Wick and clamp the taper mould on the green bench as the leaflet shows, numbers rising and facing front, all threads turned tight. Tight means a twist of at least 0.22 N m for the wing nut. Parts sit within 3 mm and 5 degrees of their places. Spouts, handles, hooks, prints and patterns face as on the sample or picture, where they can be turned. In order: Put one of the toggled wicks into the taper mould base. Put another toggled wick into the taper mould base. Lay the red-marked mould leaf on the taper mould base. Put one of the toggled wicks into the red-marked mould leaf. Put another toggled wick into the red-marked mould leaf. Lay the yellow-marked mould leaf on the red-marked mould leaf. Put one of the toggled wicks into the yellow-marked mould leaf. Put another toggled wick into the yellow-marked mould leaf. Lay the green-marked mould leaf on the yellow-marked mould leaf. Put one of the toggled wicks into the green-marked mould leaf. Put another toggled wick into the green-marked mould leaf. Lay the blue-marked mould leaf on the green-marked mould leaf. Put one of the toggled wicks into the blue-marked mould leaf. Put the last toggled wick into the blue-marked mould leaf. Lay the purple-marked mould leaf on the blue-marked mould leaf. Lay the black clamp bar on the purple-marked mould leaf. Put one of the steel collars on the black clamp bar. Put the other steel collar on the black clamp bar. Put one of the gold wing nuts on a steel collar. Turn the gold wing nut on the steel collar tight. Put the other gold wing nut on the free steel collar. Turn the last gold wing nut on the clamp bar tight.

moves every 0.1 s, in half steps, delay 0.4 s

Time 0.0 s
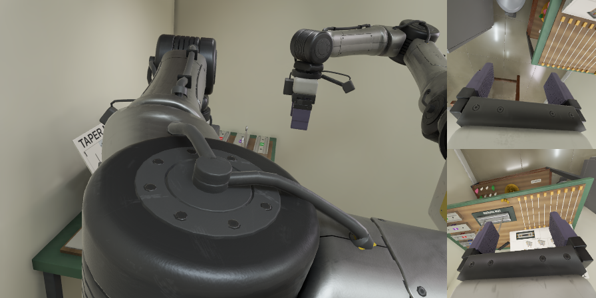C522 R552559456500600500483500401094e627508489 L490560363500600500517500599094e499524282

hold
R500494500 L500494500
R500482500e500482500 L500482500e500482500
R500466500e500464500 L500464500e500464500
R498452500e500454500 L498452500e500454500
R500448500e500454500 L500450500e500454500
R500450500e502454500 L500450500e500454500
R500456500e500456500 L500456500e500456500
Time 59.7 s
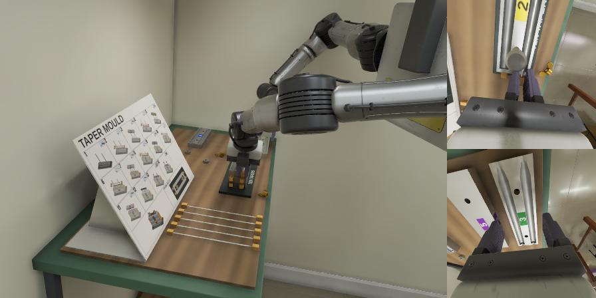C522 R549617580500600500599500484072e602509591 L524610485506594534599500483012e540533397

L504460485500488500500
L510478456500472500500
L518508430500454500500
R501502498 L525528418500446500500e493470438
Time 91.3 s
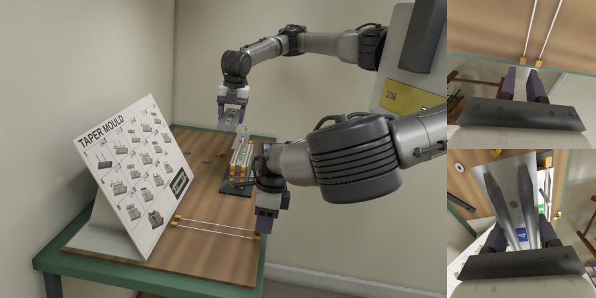C522 R514582519500600501599500483056e565520581 L534617425498600500517500599023e546537351

R517502486
R512502491
R507506496
R502508500
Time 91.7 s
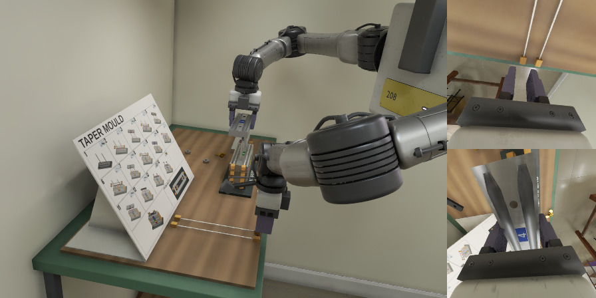C522 R522584513500600500599500483056e566521581 L534617425498600500517500599023e546537351

R498510500
R498510500
R500506500
hold
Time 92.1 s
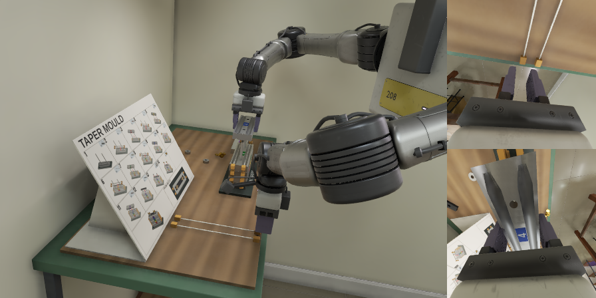C522 R525585511500600500599500483056e565522580 L534617425498600500517500599023e546537351

hold
hold
R498526500 L500522502e499508506
R498556500 L500544502e503524512
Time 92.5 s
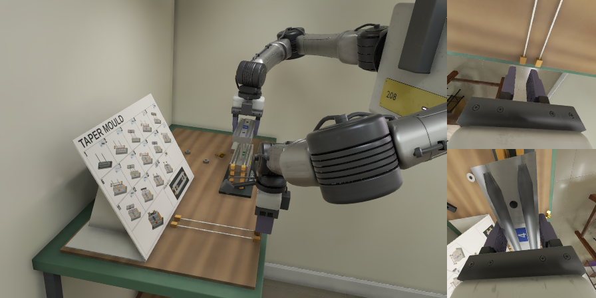C522 R525587511500600500599500483056e565523580 L534617425498600500517500599023e546537351

R500568500 L500550502e505530511
R500562500 L500540500500498502477e506524507
R500548500 L498524500
R500534500500500500516
R500518502
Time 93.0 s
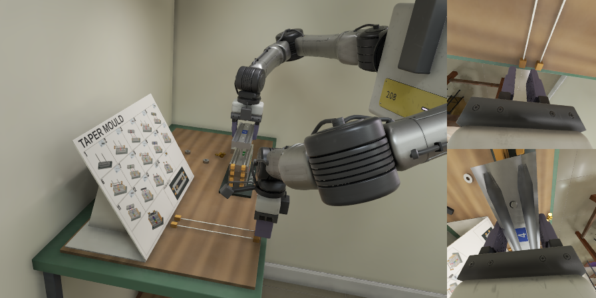C522 R525593511500600500599500483056e564525579 L535622425499600500517500598023e546540352

L500500500
hold
hold
R500500500
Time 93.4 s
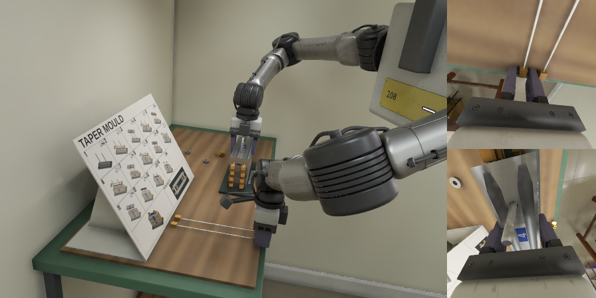C522 R525605511500600500599500483056e562528577 L534628425498600500516500599016e546543354

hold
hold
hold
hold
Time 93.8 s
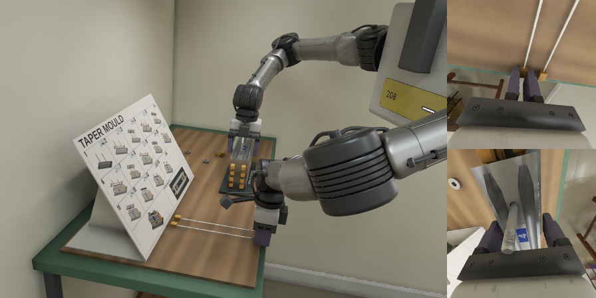C522 R525605511500600500599500483072e562529577 L534628425498600500516500599011e547543354

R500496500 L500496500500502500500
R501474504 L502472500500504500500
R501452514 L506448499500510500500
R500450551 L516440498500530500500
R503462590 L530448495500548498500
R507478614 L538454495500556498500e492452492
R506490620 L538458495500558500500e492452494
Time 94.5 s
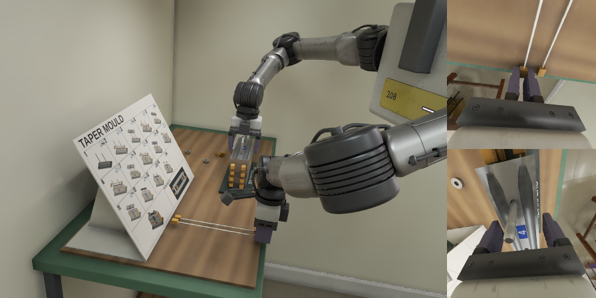C522 R525602512500600500599500483072e562528578 L535624425498600500519500598011e546542353

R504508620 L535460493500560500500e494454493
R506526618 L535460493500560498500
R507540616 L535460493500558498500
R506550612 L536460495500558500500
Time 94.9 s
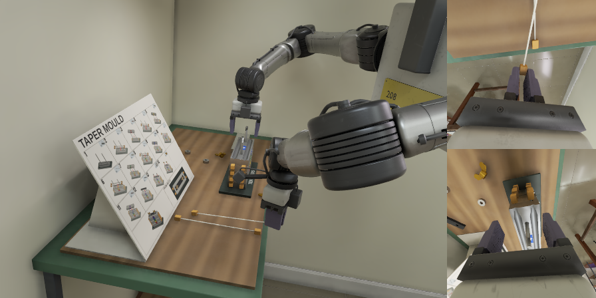C522 R526595531500600500599500483072e576520585 L541613424498600501551500586012e545532350

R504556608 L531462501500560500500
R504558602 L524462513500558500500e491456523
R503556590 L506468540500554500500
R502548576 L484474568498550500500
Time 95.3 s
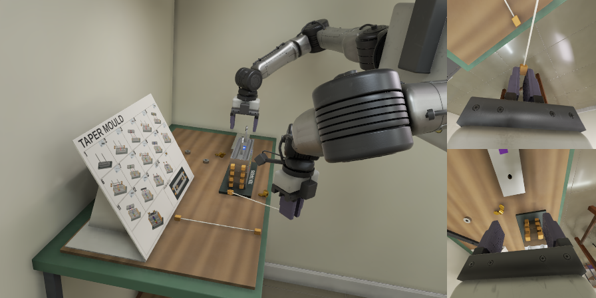C522 R527601556500600499599500483072e589515589 L549604423499600502583500556011e544523349

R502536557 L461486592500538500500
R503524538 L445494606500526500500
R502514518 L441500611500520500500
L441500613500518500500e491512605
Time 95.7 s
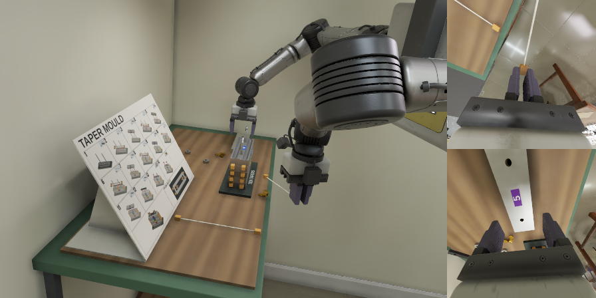C522 R528613577500600499599499483072e590515589 L552597428499600502599500517011e542514353

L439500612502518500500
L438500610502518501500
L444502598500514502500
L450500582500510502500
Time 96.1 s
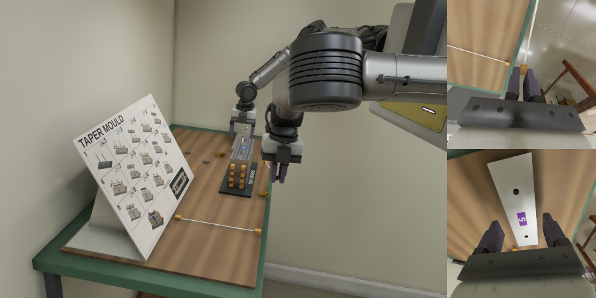C522 R528618584500600500599500483072e589517589 L541596450500600501600500497011e538515373

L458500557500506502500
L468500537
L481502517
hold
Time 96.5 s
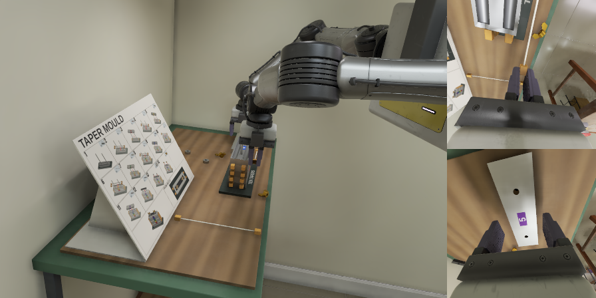C522 R528618584500600500599500483072e588517589 L529595472501600501599499485011e538520394

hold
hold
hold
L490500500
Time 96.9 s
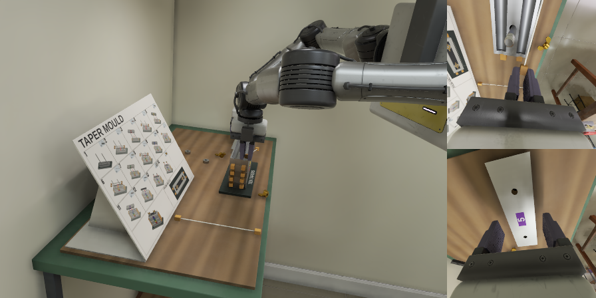C522 R529618583500600500599500483072e588517589 L525596479502600501598499481011e540523403

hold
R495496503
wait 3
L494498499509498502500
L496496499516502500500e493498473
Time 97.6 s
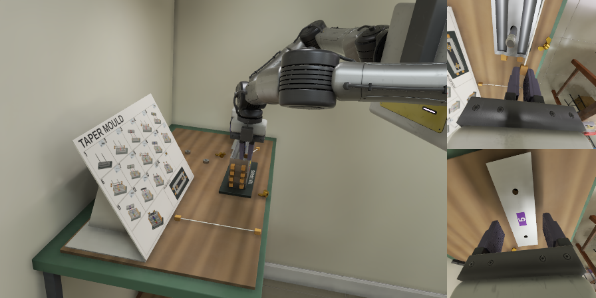C522 R528617584500600500599500483072e588517589 L524596479502600501598499480011e540523403

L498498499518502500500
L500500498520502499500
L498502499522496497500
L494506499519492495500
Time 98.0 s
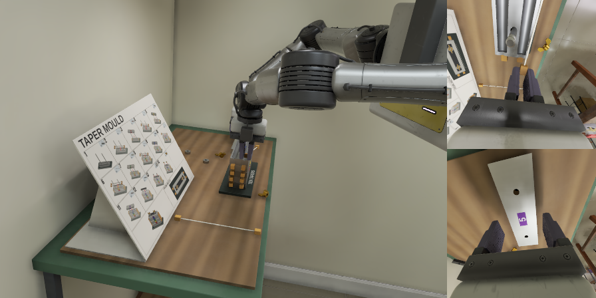C522 R528617584500600500599500483072e588517589 L524595479502600505598499479011e540523402

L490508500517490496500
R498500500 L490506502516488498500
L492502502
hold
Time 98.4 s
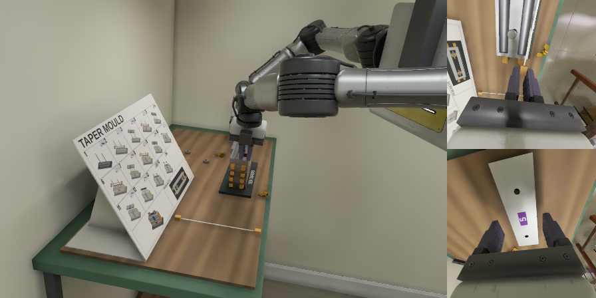C522 R528617584500600500599500483072e588516589 L524595479503598520598501479011e539525395

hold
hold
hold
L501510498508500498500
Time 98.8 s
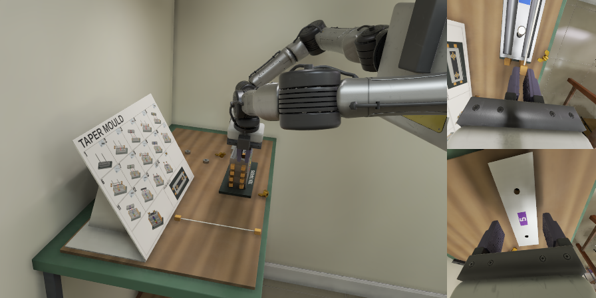C522 R528617584500600500599500483072e588517589 L522597480504596528599501484011e539529391

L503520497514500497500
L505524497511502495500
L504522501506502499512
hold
